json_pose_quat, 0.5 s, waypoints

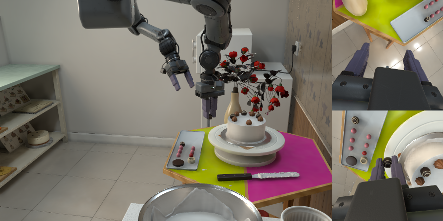R 358 -192 153, 1 0 -100, 95 31 1, 17. L 299 110 183, 32 -53 -78, -85 -52 0, 70. Base. Camera 150 -1261 553, 4 94 -33, 100 -5 -3
{"right": {"position": [0.358, -0.192, 0.153], "rotation": [0.003, 0.587, 0.810, 0.002], "gripper": 0.017}, "left": {"position": [0.299, 0.110, 0.183], "rotation": [0.161, 0.824, -0.463, 0.286], "gripper": 0.070}, "base": [0.000, 0.000, 0.000]}

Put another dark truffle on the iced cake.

{"right": {"position": [0.431, -0.241, 0.203], "rotation": [0.003, 0.377, 0.926, 0.002], "gripper": 0.015}}
